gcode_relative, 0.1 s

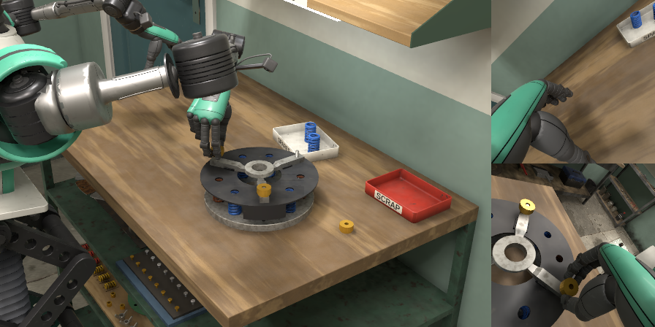R 423 -177 101, -1 -1 -100, -80 -60 2, 18, tips 14 27 124, 24 62 125, 6 59 125, -10 43 56, -22 42 51. L 485 154 149, 0 -1 -100, -100 0 0, 96, tips 15 12 123, 21 -106 124, 4 -106 125, -13 -107 122, -28 -104 102. Base. Camera -244 -1310 796, 48 73 -48, 84 -55 0

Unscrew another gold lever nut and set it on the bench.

T1 G91 G1 X-0.2 Y1.1 Z4.0 A-0.1 B0.2 C-1.0 S3.5
